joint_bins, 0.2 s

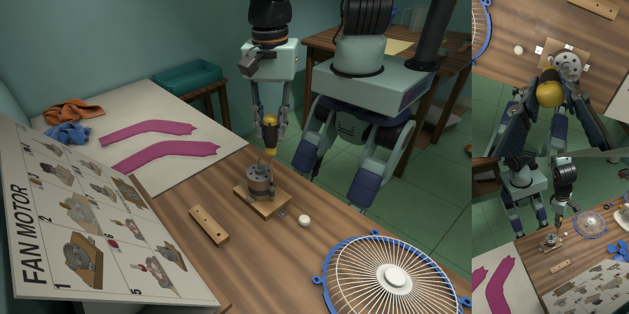R joints -33 15 -32 119 12 47 -39, 434 38 1009, 3 2 -100, 54 -84 0, 31. Torso joints 381. Base. Camera 789 385 1338, -46 -63 -63, -76 65 -10

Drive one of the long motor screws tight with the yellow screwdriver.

147 128 147 125 125 131 39 38 128 128 128 128
